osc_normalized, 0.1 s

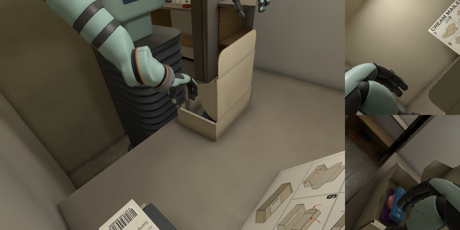R 449 -219 942, 3 14 -99, 18 97 15, 36, tips 13 15 105, 17 63 106, 4 63 105. L 529 -13 1136, 37 -3 -93, -92 6 -38, 40, tips 13 -13 105, 18 -66 105, 3 -65 105. Base. Camera 775 -571 1286, -57 52 -63, 74 66 -12

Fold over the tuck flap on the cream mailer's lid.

[0.021, -0.017, -0.074, 0.004, -0.003, 0.061, 0.10, 0.000, 0.000, 0.000, 0.000, 0.000, 0.000, 0.000, 0.000, 0.000, 0.026, -0.136, -0.002, 0.010, -0.001, 0.007, 0.01, 0.000, 0.000, 0.000, 0.000, 0.000, 0.000, 0.000, 0.000, 0.000, 0.000, 0.000, 0.000]
